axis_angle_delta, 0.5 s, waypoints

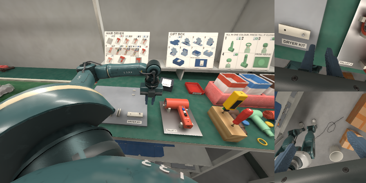R 281 -307 374, 0 0 -100, 0 -100 0, 110. L 395 288 138, 0 0 -100, 68 -73 0, 23. Base. Head 47 39. Camera 88 63 521, 53 57 -63, 73 -68 0

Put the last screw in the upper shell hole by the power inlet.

right position: 0.0 0.0 0.0; rotation: -0.89 -0.46 0.03 0.1
left position: -4.2 3.3 -4.4; rotation: 0.12 0.99 0.08 0.5
base: 0.0 0.0 0.0
